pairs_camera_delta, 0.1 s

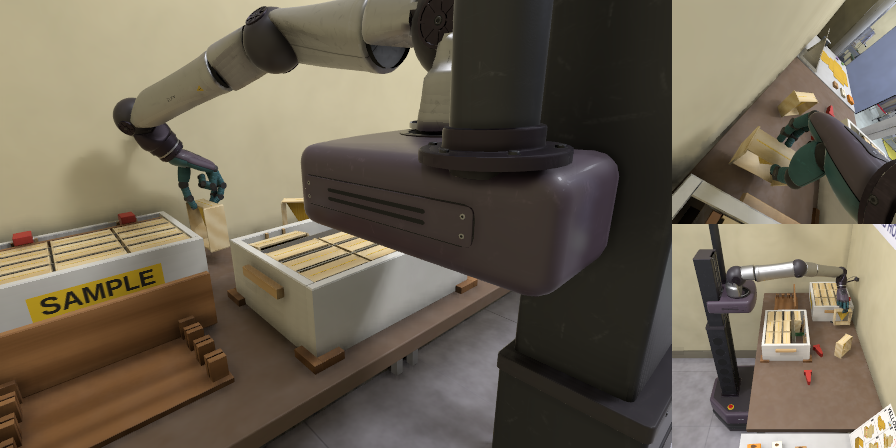R -319 -55 924, 7 94 33, 75 -27 61, 35, tips 15 21 124, 24 71 125, 6 71 125, -10 41 57, -21 41 52. Base. Camera 1145, -5 -95 -31

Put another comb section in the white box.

position x=+12 y=-68 z=-26 rotation rx=-0.1 ry=+0.0 rz=+0.0 grip=-15 thumb thumb_x=+1 thumb_y=+12 thumb_z=-2 index index_x=-1 index_y=-5 index_z=-1 middle middle_x=+0 middle_y=-5 middle_z=-2 ring ring_x=+0 ring_y=+0 ring_z=-1 little little_x=+0 little_y=+0 little_z=+0 | base forward=+0 left=+0 turn_left=+0.0
